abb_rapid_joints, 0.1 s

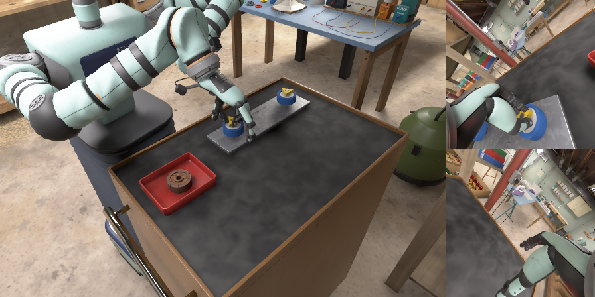R joints 97 31 -49 77 95 -119 98, 601 -24 184, 0 0 -100, 100 0 0, 81, tips 13 -11 103, 17 86 105, 3 89 105. L joints 121 50 -104 120 99 -96 150, 479 102 66, 5 2 -100, -92 -39 -6, 13, tips 12 -25 104, 16 -47 106, 0 -56 106. Torso joints 240. Base. Camera 938 -384 563, -54 52 -67, 73 68 -6
T_ROB_R: MoveAbsJ [97.3,31.0,-48.9,77.4,94.9,-119.0,97.6], vmax, fine, tool0;
T_ROB_R: g_MoveTo 80.6;
T_ROB_R: Set_thumb [12.5,-10.7,103.2];
T_ROB_R: Set_index [17.3,86.0,105.2];
T_ROB_R: Set_middle [3.2,89.2,105.0];
T_ROB_L: MoveAbsJ [121.2,50.5,-103.6,120.4,99.4,-96.2,149.6], vmax, fine, tool0;
T_ROB_L: g_MoveTo 13.3;
T_ROB_L: Set_thumb [11.8,-25.3,104.0];
T_ROB_L: Set_index [16.4,-46.8,106.2];
T_ROB_L: Set_middle [0.2,-55.6,105.5];
Set_torso [240.4];
Set_base [0.0,0.0,0.0];

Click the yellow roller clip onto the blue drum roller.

T_ROB_R: MoveAbsJ [97.3,31.0,-48.9,77.4,94.9,-119.0,97.5], vmax, fine, tool0;
T_ROB_R: Set_thumb [12.6,-10.8,103.4];
T_ROB_R: Set_index [17.4,87.8,104.3];
T_ROB_R: Set_middle [3.3,89.3,105.0];
T_ROB_L: MoveAbsJ [120.4,49.9,-104.0,120.4,98.3,-96.0,150.3], vmax, fine, tool0;
T_ROB_L: g_MoveTo 0.0;
T_ROB_L: Set_thumb [20.7,-45.8,96.1];
T_ROB_L: Set_index [16.4,-30.3,98.8];
T_ROB_L: Set_middle [3.8,-42.7,99.7];
Set_base [0.1,0.0,0.0];
